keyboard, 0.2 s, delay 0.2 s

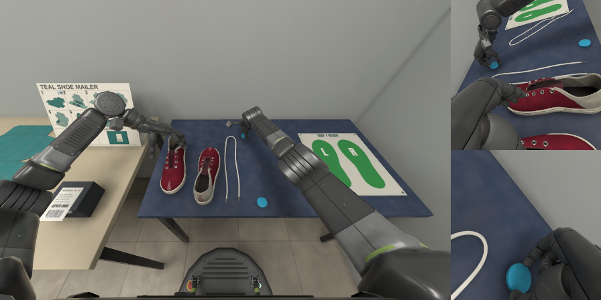R 110 580 619, 14 99 1, -17 1 99, 21, tips 15 22 124, 15 71 125, 7 45 67, -10 41 59, -21 41 54. L -211 428 367, 11 97 -23, -91 0 -42, 96, tips 15 12 123, 21 -106 124, 4 -106 125, -13 -107 122, -28 -104 102. Base. Head 0 46. Camera 603, 0 76 66, 100 0 0

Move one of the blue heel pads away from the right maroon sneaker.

R> x15 thumb 1 -2 1 index 0 1 1
